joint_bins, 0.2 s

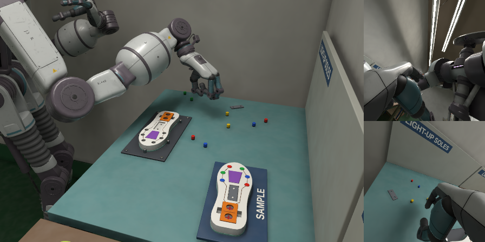R joints 32 21 -35 102 -8 -107 83, 660 -198 66, 5 -1 -100, 56 -83 4, 17, tips 24 32 134, 26 84 135, 8 54 93. L joints -8 13 -6 133 127 -93 0, 163 38 345, -87 -49 1, -40 72 -57, 119, tips 21 13 152, 30 -130 154, 6 -130 154. Torso joints 568. Base. Camera 395 -1182 525, 16 86 -48, 99 -17 1

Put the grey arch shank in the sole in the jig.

142 110 130 97 119 125 144 36 128 128 128 128 128 128 128 128 128 128 128 128 128 128 128 128 255 128 128 128 128 128 128 128 128 128 128 128 128 128
